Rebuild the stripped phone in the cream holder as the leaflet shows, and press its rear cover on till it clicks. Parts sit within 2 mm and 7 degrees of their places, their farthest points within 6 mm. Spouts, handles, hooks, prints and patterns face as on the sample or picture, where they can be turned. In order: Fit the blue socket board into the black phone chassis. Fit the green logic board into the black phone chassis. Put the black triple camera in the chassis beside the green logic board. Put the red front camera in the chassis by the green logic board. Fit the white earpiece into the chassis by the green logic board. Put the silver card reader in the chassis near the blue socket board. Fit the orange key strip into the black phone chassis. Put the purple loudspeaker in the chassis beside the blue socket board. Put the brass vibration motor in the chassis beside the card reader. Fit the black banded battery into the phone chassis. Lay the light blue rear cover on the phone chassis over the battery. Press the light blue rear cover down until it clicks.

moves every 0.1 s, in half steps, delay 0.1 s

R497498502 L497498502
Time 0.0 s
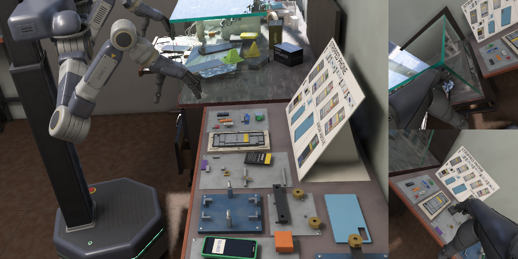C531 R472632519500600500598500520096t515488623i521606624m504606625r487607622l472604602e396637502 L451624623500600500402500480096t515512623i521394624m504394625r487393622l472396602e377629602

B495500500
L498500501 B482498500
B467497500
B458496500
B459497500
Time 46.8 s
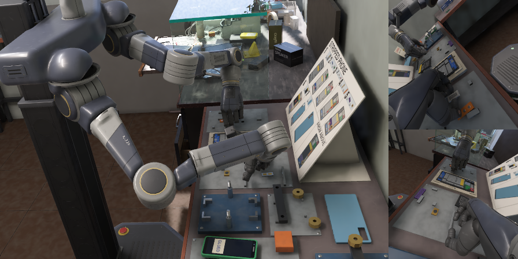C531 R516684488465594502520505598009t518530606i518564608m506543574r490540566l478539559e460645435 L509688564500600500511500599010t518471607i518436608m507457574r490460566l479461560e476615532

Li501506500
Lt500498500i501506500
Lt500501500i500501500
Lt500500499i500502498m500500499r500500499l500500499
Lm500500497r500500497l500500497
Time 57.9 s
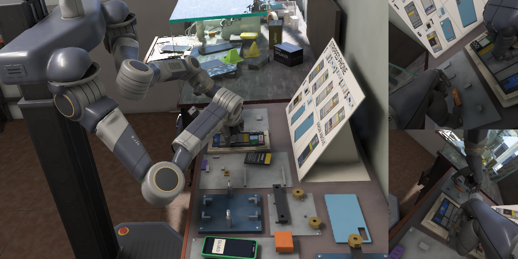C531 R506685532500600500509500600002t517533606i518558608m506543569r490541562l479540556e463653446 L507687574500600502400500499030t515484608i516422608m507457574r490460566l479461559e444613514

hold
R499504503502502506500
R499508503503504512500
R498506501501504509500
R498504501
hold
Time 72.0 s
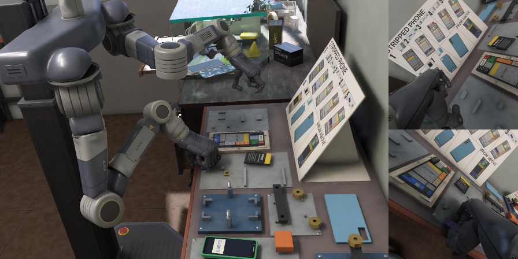C531 R486690510500600500599500489007t517531606i518563608m506543574r490540566l479539560e418678458 L528664575500600500414500551027t516483606i516424608m506457574r490460566l479461560e470607526

Ri500495500
Rt500498499i500499499
Rt500499499i500498499m500500498r500501498l500501498
Ri500499499m500500497r500500497l500500497
Rt500503499i500498499m500500497r500500497
Rm500500497r500500497l500500498
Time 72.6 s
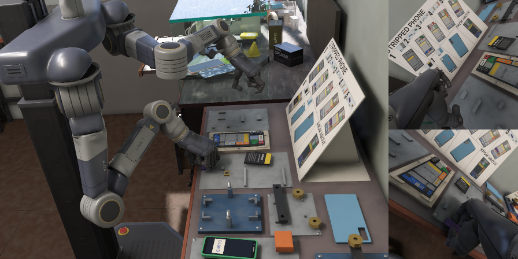C531 R486690510500600500599500489005t517531606i518559607m506543572r490540564l479539558e418678458 L528664575500600500414500551027t516483606i516424608m506457574r490460566l479461560e470607526

Rm500500497l500501498
Ri500497499r499501498
R498492501l500501499
R498480501t500501500m500501499
R502470506
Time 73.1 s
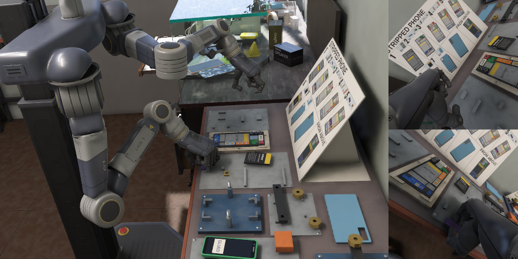C531 R486690510500600500599500489003t517533606i518560608m506543569r490541561l478540555e418678459 L528664575500600500414500551027t516483606i516424608m506457574r490460566l479461560e470607526

R505466511
R505472518e445512649
R513482537e447494667
R525488553e468476652
R533492565
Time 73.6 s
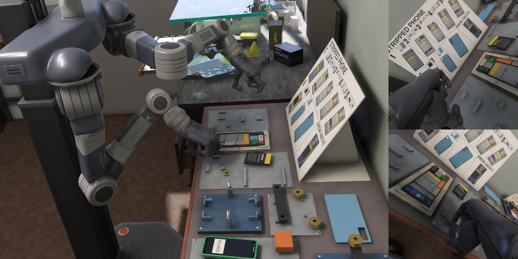C531 R488683514499600500599501489004t517533607i518559608m506544568r490541561l478540555e408680491 L528664575500600500414500551027t516483606i516424608m506457574r490460566l479461560e470607526

R535496575500498500500
R536498577
R532500570
R527506559e513482534
R521510546501498497500e513490520
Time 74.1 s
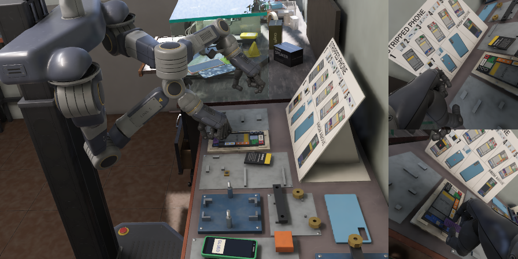C531 R498682534499600499599501490004t517533607i518559608m506544568r490541561l478540555e408671518 L529664575500600500414500551027t516483606i516424608m506457574r490460566l479461560e470607526

R515512533e508494512
R509516521
R503514512
hold
hold
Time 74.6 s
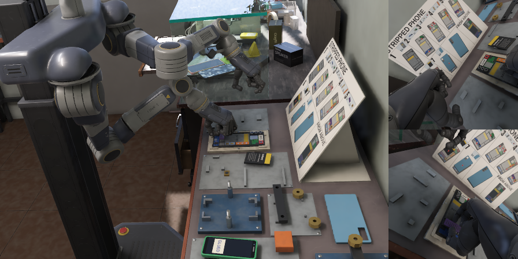C531 R502686542500600499600500491004t517533607i518559608m506544568r490541561l478540555e410669521 L528664575500600500414500551027t516483606i516424608m506457574r490460566l479461560e470607526

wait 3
R499498498
hold
hold
R499500498512504504500
R501504497520506506500
R501506497517504503500
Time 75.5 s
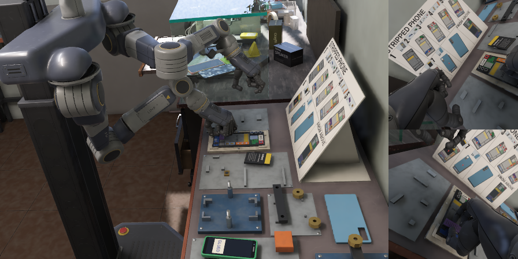C531 R502686542499600503599502490004t517533607i518559608m506544568r490541561l478540555e410669522 L528664575500600500414500551027t516483606i516424608m506457574r490460566l479461560e470607526

R498504497
R497502499500500500500
hold
hold
hold
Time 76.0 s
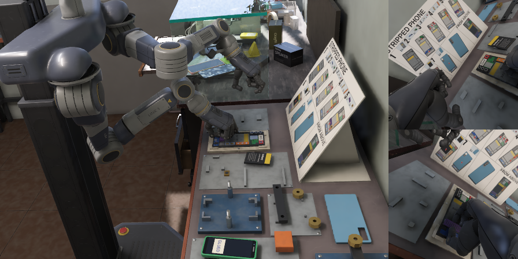C531 R502687542497599510599504488004t517533607i518559608m506544568r490541561l478540555e410669521 L528664575500600500414500551027t516483606i516424608m506457574r490460566l479461560e470607526

R498498497504498499500
R498498497507498500500
hold
hold
hold
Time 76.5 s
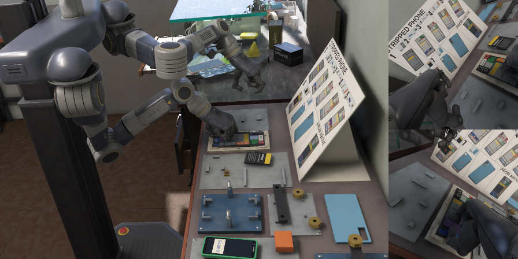C531 R502687542497599513599504489004t517533607i518559608m506544568r490541561l478540555e410670521 L528664575500600500414500551027t516483606i516424608m506457574r490460566l479461560e470607526

hold
R497500499
hold
R498500501
hold
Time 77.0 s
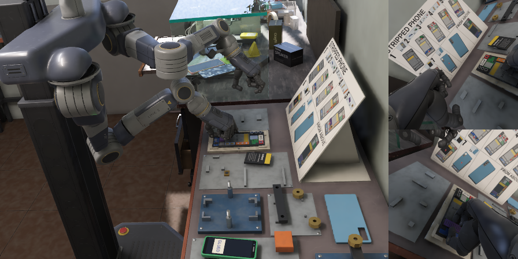C531 R502687542497599513599504489004t517533607i518559608m506544568r490541561l478540555e410670520 L528664575500600500414500551027t516483606i516424608m506457574r490460566l479461560e470607526

hold
R497500499
Rt500501499i500499500
R499498498t499500500i500499500
Rt500498500i500502500
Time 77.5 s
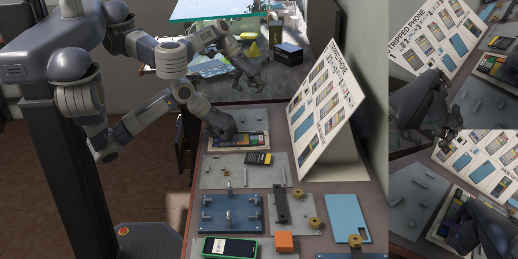C531 R502687542497599513599505489004t518533607i518559608m506544568r490541561l478540555e410670520 L528664575500600500414500551027t516483606i516424608m506457574r490460566l479461560e470607526

Rt500497500i500503500
Rt500498500i499504500m500500501r500500501l500500501
Rm500499504r500500502l500500502
Ri500501500m500499505r500499503
Rm500500504r500499503l500500502
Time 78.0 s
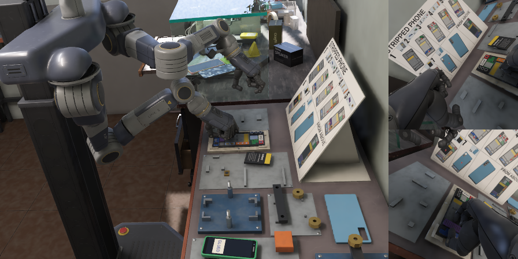C531 R502687542497599513599505489008t517530607i518563608m506543570r490541562l478540556e410670521 L528664575500600500414500551027t516483606i516424608m506457574r490460566l479461560e470607526

Rr500500502
Rm500500502r500500502
Rl501500501
R498492494t500498500i499502500
R498482482l501499501
R499478458499500498500
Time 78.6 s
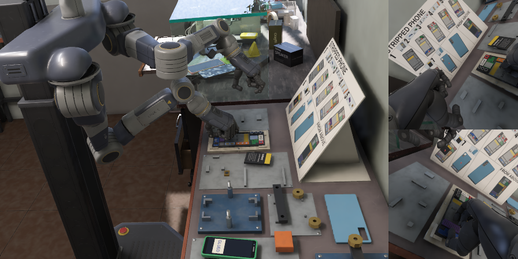C531 R502686541497599513599505489010t517529607i517564608m506543574r490540566l479540559e410670521 L528664575500600500414500551027t516483606i516424608m506457574r490460566l479461560e470607526

R498486427494500499500e509514477
R498494406492500498500e512522463
R500498397489502498500e509522463
R500500397489502498500e510518465
R498500403490500499500e510516465
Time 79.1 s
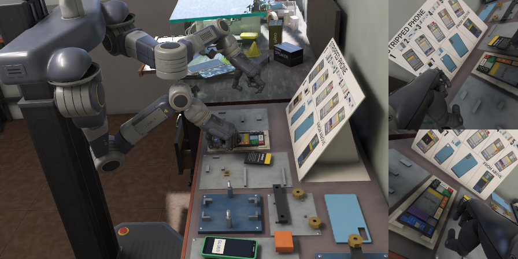C531 R503683518499600506599502488011t517528607i517565608m506543574r490540566l479539559e412674514 L528664575500600500414500551027t516483606i516424608m506457574r490460566l479461560e470607526

R498504413492500498500
R498510427493500497500
R498516446494500499500
R498520468
R500516486
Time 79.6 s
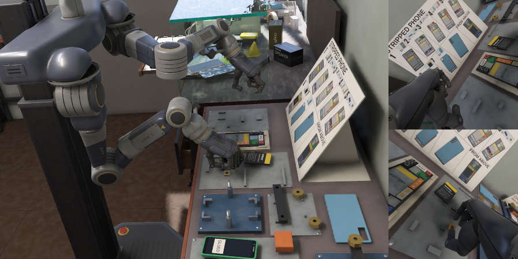C531 R503686498500600500599500488011t517528607i517565608m506543574r490540566l479539559e413678504 L528664575500600500414500551027t516483606i516424608m506457574r490460566l479461560e470607526

R499506496
hold
hold
R497500499
hold
R498504501
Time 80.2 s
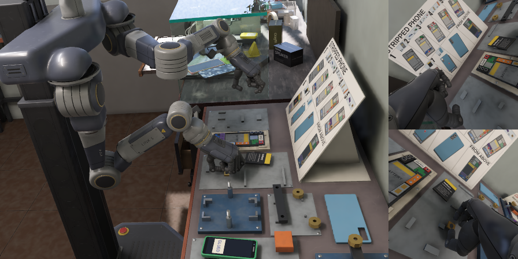C531 R503688497500600500599500488011t517528607i517565608m506543574r490540566l479539559e412678501 L528664575500600500414500551027t516483606i516424608m506457574r490460566l479461560e470607526

R498510501
R498512501
R498508501500502500500
hold
hold
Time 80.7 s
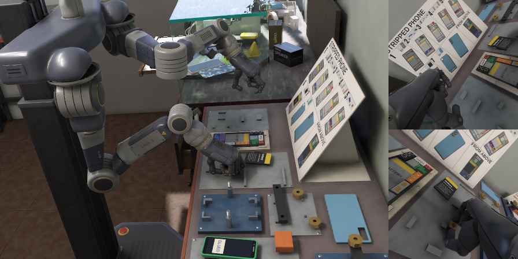C531 R503690497500600500599500487011t517528607i517565608m506543574r490540566l479539559e411679498 L528664575500600500414500551027t516483606i516424608m506457574r490460566l479461560e470607526

hold
Rt500505500i501494500
hold
Ri501494500
Rt500502500i500494500
Rt500498499i500498499
Rt501500499i501498498m500500498r500501498l500500499
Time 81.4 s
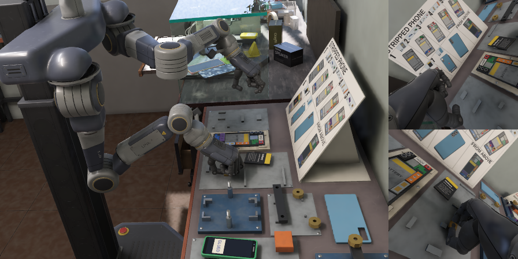C531 R503690497500600500599500487004t517532607i518559609m506543574r490540566l479539559e411679498 L528664575500600500414500551027t516483606i516424608m506457574r490460566l479461560e470607526

Rt501501498m500500497r500500497l500500497
Rt500503499i500497499m500500497r500500497
R498500501m500500497r500500497l500500498
Rm500500497l500501498
Rr500501498
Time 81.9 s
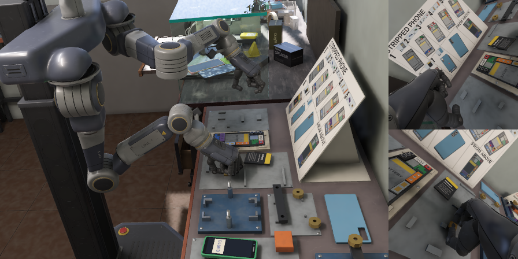C531 R503690497500600500599500487003t518532606i518559608m507543571r490540562l478540556e411679498 L528664575500600500414500551027t516483606i516424608m506457574r490460566l479461560e470607526

R497494499i501496498m500501498
R497482499
R499470506
R497462514
R496464534498498501500
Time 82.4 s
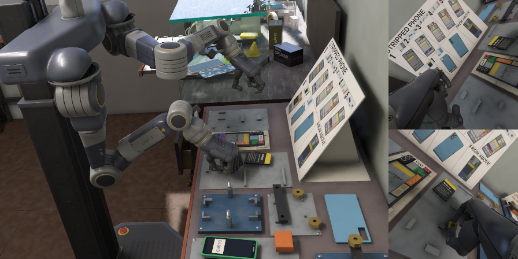C531 R503686497500600500599500487004t518533606i518559609m507544568r490541561l478541555e413678503 L528664575500600500414500551027t516483606i516424608m506457574r490460566l479461560e470607526

R496476563e506488534
R496488582500498500500
R494496590
R495500587500498500500
R496502577500496500500
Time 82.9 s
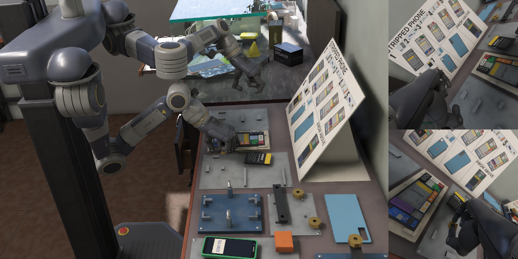C531 R502681515499600500599501489004t518533606i518559609m507544568r490541561l478541555e413674513 L528664575500600500414500551027t516483606i516424608m506457574r490460566l479461560e470607526

R495506565e493494512
R496510553502498499500
R496514538
R497516524
R499512513
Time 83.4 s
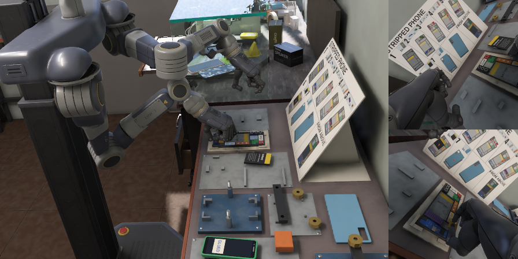C531 R501683531499600500600501491004t518533606i518559609m507544568r490541561l478541555e411672517 L528664575500600500414500551027t516483606i516424608m506457574r490460566l479461560e470607526

R498506504
hold
hold
hold
hold
R501502497501502497500
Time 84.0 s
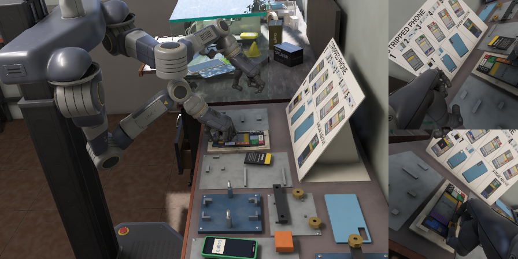C531 R501685533499600500600501491004t518533606i518559609m507544568r490541561l478541555e410672516 L528664575500600500414500551027t516483606i516424608m506457574r490460566l479461560e470607526

R502504496
R501506497
R498504501500502500500
R498502501
hold
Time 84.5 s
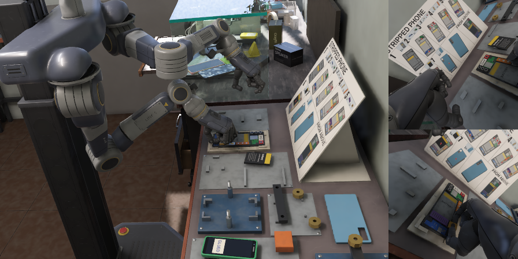C531 R502686533500600500599500489004t518533606i518559609m507544568r490541561l478541555e410673515 L528664575500600500414500551027t516483606i516424608m506457574r490460566l479461560e470607526

hold
hold
hold
R497498502
hold
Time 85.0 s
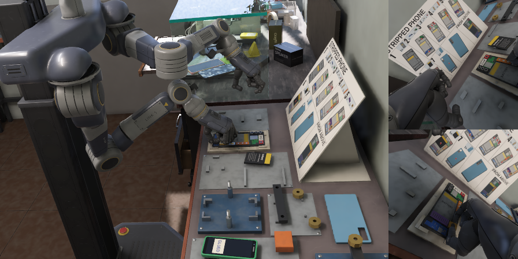C531 R502687533500600500599500489004t518533606i518559609m507544568r490541561l478541555e410673515 L528664575500600500414500551027t516483606i516424608m506457574r490460566l479461560e470607526

hold
hold
Rt500501500i500498499
Rt500501500i500499500
R499498498t500498500i500502500
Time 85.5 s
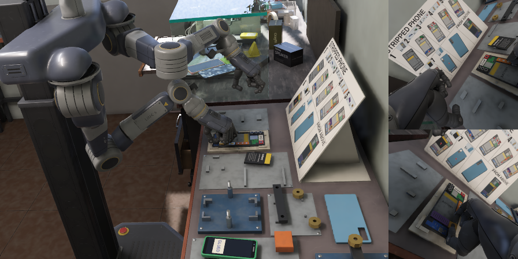C531 R501686533500600500599500489004t518533607i518559609m507544568r490541561l478541555e409673516 L528664575500600500414500551027t516483606i516424608m506457574r490460566l479461560e470607526

Rt500497500i500503500
Rt500497500i499505500m500500501r500500501
Rt500500499m500499503r500500502l500499502
Ri500502499m500499505l501498503
Rt500501500i500500499r500500502
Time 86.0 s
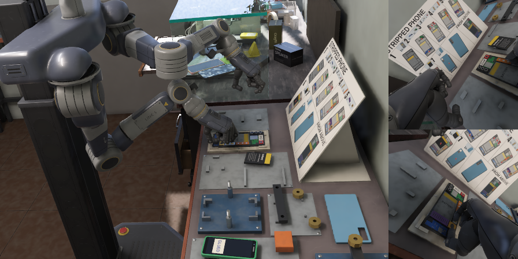C531 R502686533500600500599500489008t518530606i518564609m507544570r490541562l478540556e410672516 L528664575500600500414500551027t516483606i516424608m506457574r490460566l479461560e470607526

Rm500500503r500500502l500500502
Rr500500502l500500502
Rr500500502
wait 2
R498486501
R498472501
